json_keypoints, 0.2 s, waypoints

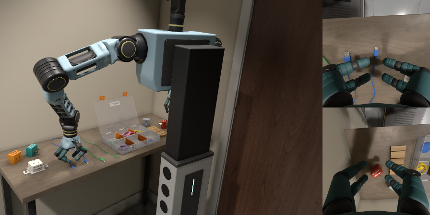R 360 -290 897, 0 0 -100, -10 99 0, 40, tips 19 -28 131, 19 28 131, -19 28 131, -19 -28 131. L 247 384 786, 0 0 -100, -9 100 0, 22, tips 19 19 109, 19 -19 109, -19 -19 109, -19 19 109. Base. Camera -864 750 1465, 75 -58 -33, -59 -80 8
{"right": {"points": [359.7, -290.0, 1016.7, 362.6, -319.6, 896.7, 356.5, -260.2, 896.8], "thumb": [18.6, -27.9, 131.4], "index": [18.6, 28.0, 131.2], "middle": [-18.6, 27.9, 131.1], "ring": [-18.6, -27.6, 131.3]}, "left": {"points": [247.0, 384.2, 906.0, 244.7, 405.0, 786.0, 248.7, 362.9, 786.1], "thumb": [18.6, 19.4, 108.9], "index": [18.6, -19.0, 109.3], "middle": [-18.6, -18.9, 109.0], "ring": [-18.6, 18.9, 108.9]}, "base": [0.0, 0.0, 0.000]}

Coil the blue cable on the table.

{"right": {"points": [359.8, -290.1, 1016.6, 362.7, -319.8, 896.6, 356.7, -260.2, 896.7], "thumb": [18.6, -28.1, 131.4], "index": [18.6, 28.0, 131.5], "middle": [-18.6, 27.7, 131.5], "ring": [-18.6, -28.0, 131.4]}, "left": {"points": [246.0, 385.4, 879.3, 244.0, 406.6, 759.3, 249.0, 364.5, 759.3], "index": [18.6, -19.2, 109.4], "middle": [-18.6, -19.1, 109.1], "ring": [-18.6, 19.1, 109.1]}}
